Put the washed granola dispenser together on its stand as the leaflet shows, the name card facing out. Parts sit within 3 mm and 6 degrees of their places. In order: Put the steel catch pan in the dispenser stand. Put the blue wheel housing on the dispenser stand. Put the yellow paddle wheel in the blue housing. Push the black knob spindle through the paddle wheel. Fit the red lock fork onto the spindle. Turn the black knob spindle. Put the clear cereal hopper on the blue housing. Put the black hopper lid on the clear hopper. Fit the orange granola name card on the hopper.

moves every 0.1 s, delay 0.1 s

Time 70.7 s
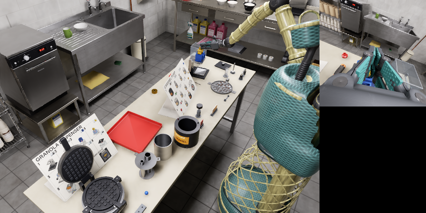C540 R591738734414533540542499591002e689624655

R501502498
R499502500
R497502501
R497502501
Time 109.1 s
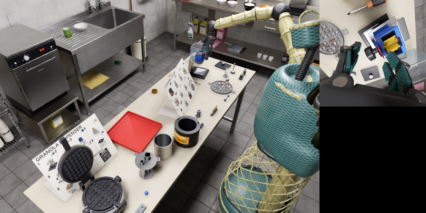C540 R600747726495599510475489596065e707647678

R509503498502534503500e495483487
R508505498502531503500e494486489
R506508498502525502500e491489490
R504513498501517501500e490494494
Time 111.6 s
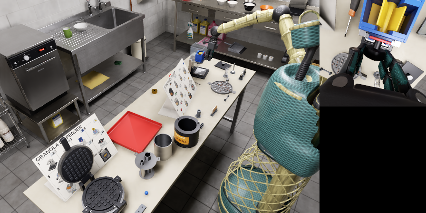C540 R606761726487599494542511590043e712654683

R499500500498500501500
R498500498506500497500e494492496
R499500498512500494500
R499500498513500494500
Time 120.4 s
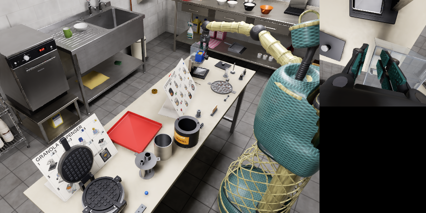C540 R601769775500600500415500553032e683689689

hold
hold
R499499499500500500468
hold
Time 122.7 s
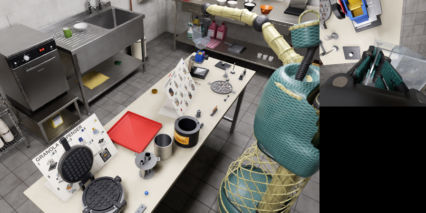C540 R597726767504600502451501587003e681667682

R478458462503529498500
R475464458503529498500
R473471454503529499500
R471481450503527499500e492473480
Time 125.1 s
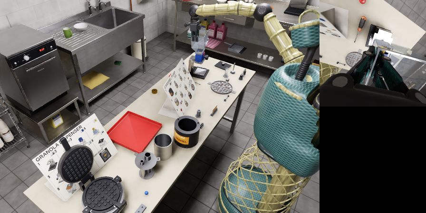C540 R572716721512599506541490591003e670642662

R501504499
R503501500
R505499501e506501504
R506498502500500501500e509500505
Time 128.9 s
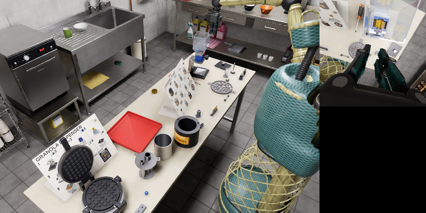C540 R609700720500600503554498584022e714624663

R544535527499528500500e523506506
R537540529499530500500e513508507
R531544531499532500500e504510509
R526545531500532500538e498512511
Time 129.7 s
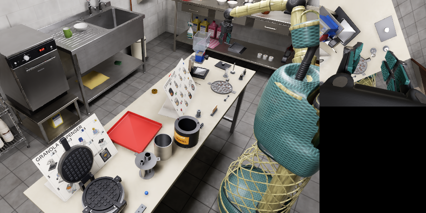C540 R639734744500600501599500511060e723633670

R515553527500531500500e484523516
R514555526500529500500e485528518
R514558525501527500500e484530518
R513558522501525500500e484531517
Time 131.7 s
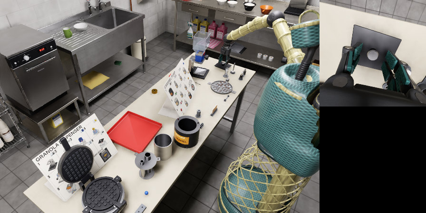C540 R651795764500600500576500435060e706664687

R499507499
hold
R500500499
R500500499500500500460
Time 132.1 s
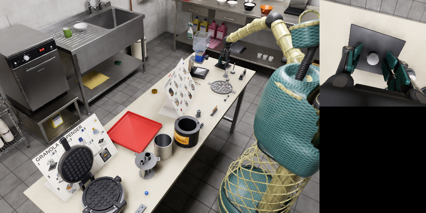C540 R651799764500600500576500435060e705666688

R500500500500500500460
R500499500500500500461
hold
hold
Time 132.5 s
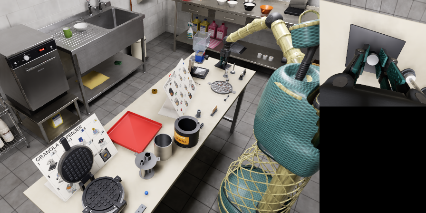C540 R651799764500600500576500435026e705666688

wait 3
R500496499
R500492499
R500483499
R500474499
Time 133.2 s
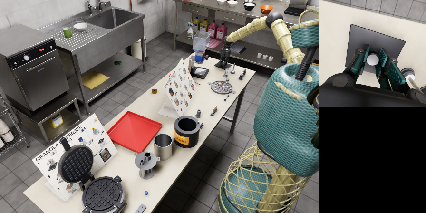C540 R651798764500600500576500435026e706665688

R500461499500499500500e509479492
R501451499500498500500e513474489
R501441498500495500500e515470487
R501436498500491500500e516469486
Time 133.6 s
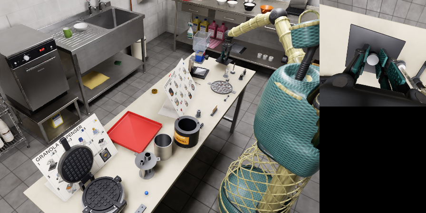C540 R651785764500600500577500436026e709656684

R499434497500486499500e516472486
R497433497500482499500e517475486
R495433496500478500500e516478487
R493432495500475500500e514480487
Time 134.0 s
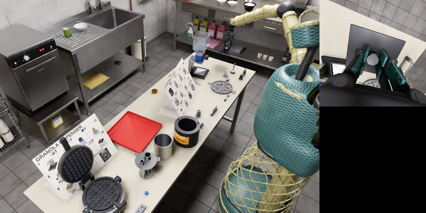C540 R651758763500600501586500449026e717644678

R490433494500474500500e511483489
R487434492500472499500e506485490
R482436490500471499500e501488491
R477438489499470500500
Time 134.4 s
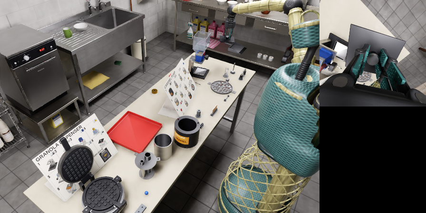C540 R647726761500600501599500489026e722636673

R471443487499470500500
R465447484500469500500
R457455480500470500500
R452462478500471500500e473498496
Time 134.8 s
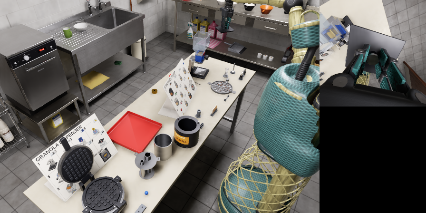C540 R636701755500600500594500534026e718631669

R447474477500472500500e468502498
R443484476500473500500e464504498
R441496475500475500500e461507498
R441504474500476501500
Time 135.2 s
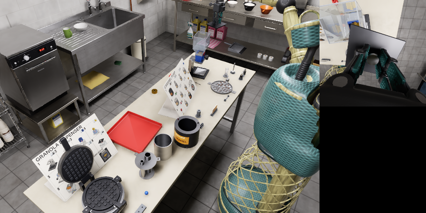C540 R617690747501600500575500566026e704632667

R445513475500480501500
R451518477500485501500
R462521482500490500500
R473519487500494501500
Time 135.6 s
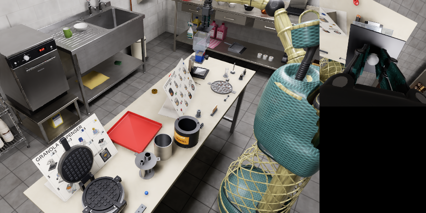C540 R592692736501600500549500587026e688636666

R485514492500497501500
R495508496e499504503
R499504499
hold
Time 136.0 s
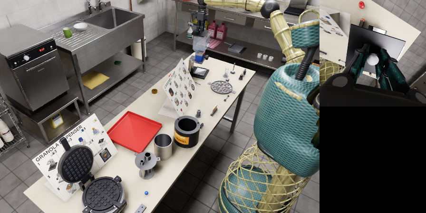C540 R582700731500600500542500591026e682638666

hold
hold
hold
R502499501
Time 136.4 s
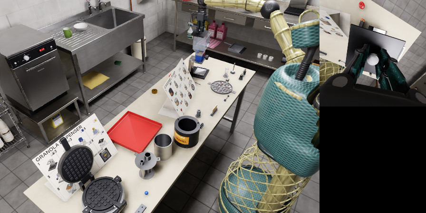C540 R581701731500600500542500591026e683639666

R504500502500500501500
R505501502
R505501502499499501500
R504500503499499501500
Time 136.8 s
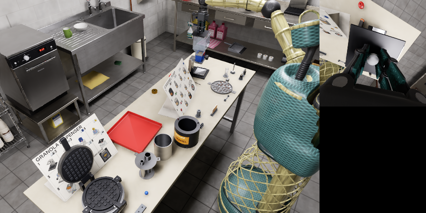C540 R583701732499600500542500591026e684639667

R504501503
R504501502500500501500
R505500502
R505500503500500501500
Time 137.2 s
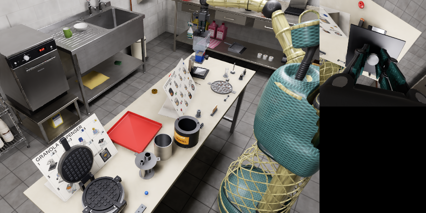C540 R585702733498600499541502591026e686639668

R504500503499500501500
R504501503499500501500
R504501502500500501500
R502503501500500501500
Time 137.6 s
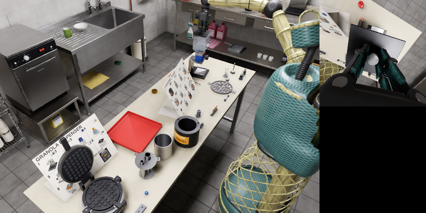C540 R587703735496600498541503591026e689639669

R501503500
R501503500
R502502500
R502502500501500499500
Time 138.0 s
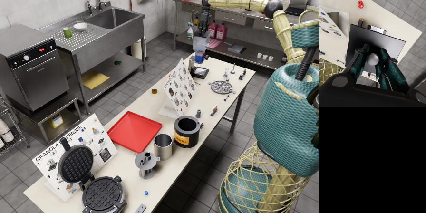C540 R588704735496600498541504591026e690640670

R501503499501500497500
R498504499501500496500
R497505498502500496500
R498504498
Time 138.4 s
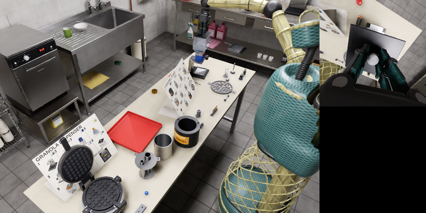C540 R588706735500600499541501591026e688640669

R500502499501500499500
hold
R500501500
hold
hold
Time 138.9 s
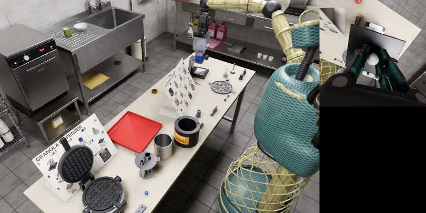C540 R588707735501600501541499591026e687640668

R500501499500500500524
hold
R499501500
hold
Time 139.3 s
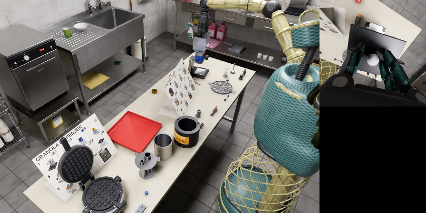C540 R588707735501600501541499591048e687640668

hold
R500499499
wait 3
R500497499
R501493499
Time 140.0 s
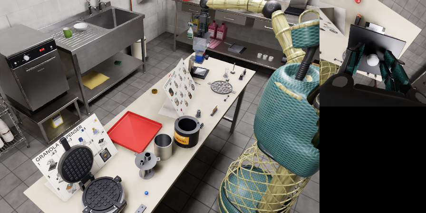C540 R587707735501600501541499591050e686640668

R504487499
R508483499
R520482496e521490499
R532485493e535485499
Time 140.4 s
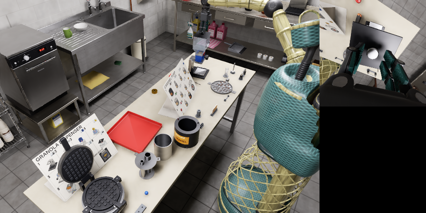C540 R590701735501600501541499591050e688638667

R545491487e548481498
R552499481e557479496
R553509472e560481494
R548517466e557485493
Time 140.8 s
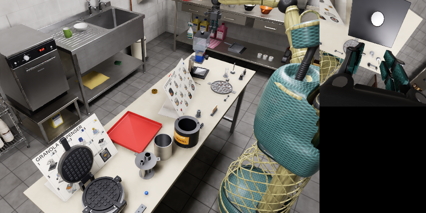C540 R610700728501600501541499591050e708630666

R541525460501499500500e552489492
R535531456502498500500e546491490
R528534453503497501500e539492489
R522537450505496502500e532491488
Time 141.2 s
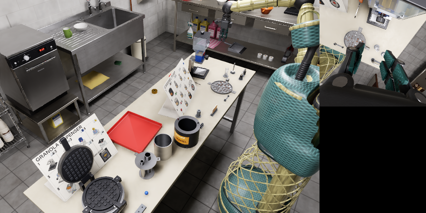C540 R627711711500600504539497592050e732624663

R516538450507496503500e524490487
R511538450507496504500e515489486
R507539448507495504500e505488485
R505539448507496504500e494486485
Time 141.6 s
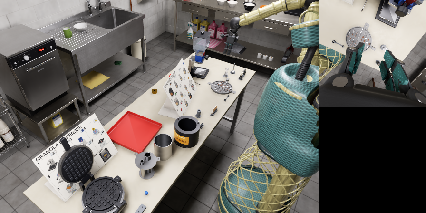C540 R634728690494599514534489593050e742620657

R501539448506497504500e481483484
R498539447504498504540e468481482
R495538446503500503540e457482481
R492537446501502502540e448485481
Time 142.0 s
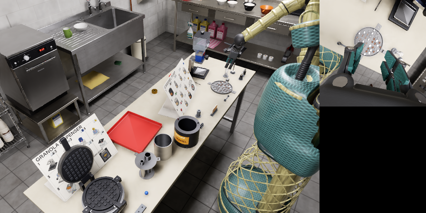C540 R635746667487597523531482593064e734612649

R490536446498503502528e440488481
R488536445496505501500e435493481
R485534445495507500500e435500484
R482533444494508500500e436506486
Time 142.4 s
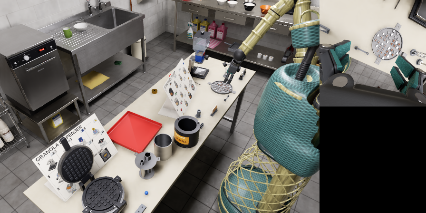C540 R631759646487597522536484592104e708606639

R479530445492508500500
R476528444491509499500
R473525445492509499500e445516488
R471522446493508499500e449518488
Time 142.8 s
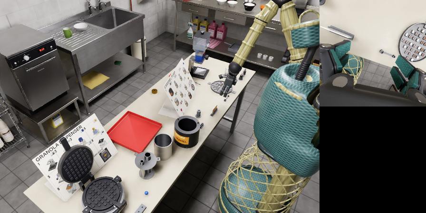C540 R622774619491599513549493587104e680609632

R473518450494507499500e457517489
R475514458495505500500e465515489
R480509470496503501500
R486505481
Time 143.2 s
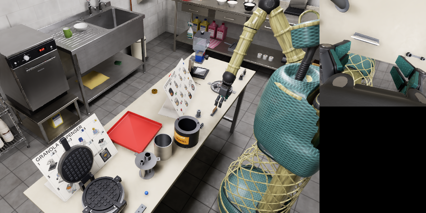C540 R612781601493599507557498582104e661616625

R492501491
hold
hold
hold
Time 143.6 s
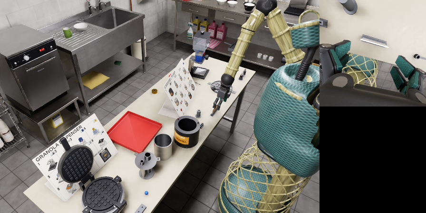C540 R609783596493600505558500582104e656617622

hold
hold
R500500501
hold
hold
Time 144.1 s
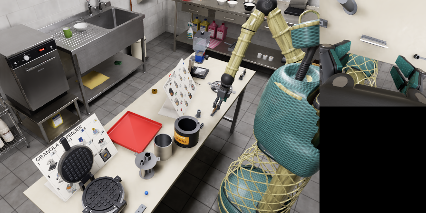C540 R609783596492600505558500582104e657617623

hold
R499504500
R498508500
R497514500
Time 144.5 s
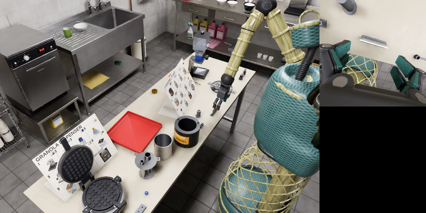C540 R609784596492600505558500582104e656618623

R497519499500499499500e480510492
R499520500e479512491
R499518500e481508486
R500512500e486505486
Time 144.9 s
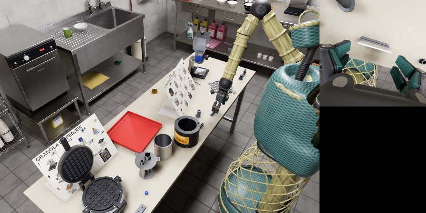C540 R608791596493600505557500582104e648622619

R500507499e491502491
R500503500e496501495
Re499500498
hold
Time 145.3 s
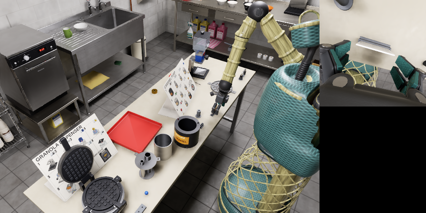C540 R608795597493600505557500582104e644624615

hold
R500500499500500500464
hold
hold
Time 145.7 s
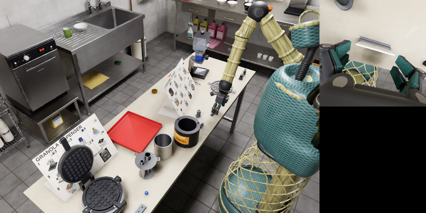C540 R608795596493600505557500582098e644624615

hold
hold
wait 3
R500496500
R500492500
